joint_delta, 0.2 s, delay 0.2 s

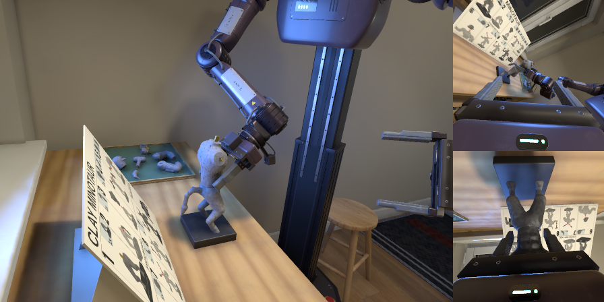R joints 35 12 -98 78 64 -77 -126, 494 -41 151, 70 -29 -65, 39 92 0, 63. L joints 15 72 -54 78 -13 70 -84, 439 308 276, 29 -95 -11, -46 -24 86, 110. Torso joints 945. Base. Camera 1006 368 474, -76 -55 -36, -61 79 8

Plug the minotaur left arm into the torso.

R571500386555568408511500 L467474591482339490840500 B500500500
